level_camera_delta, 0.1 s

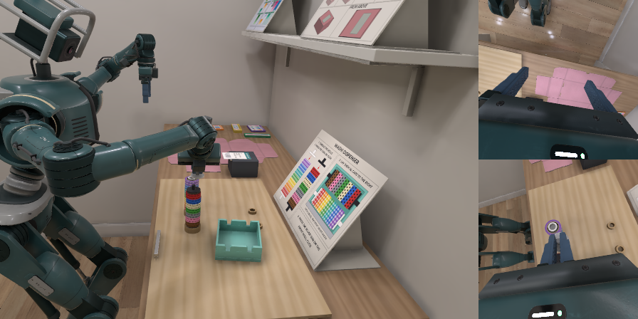R -95 394 935, -10 74 67, 99 0 14, 8. L -353 287 1397, 0 100 0, -16 0 99, 110. Base. Camera 581, 2 36 93, 100 -7 0

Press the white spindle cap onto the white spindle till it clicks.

R487508511501498501492 L500500500 B500500500
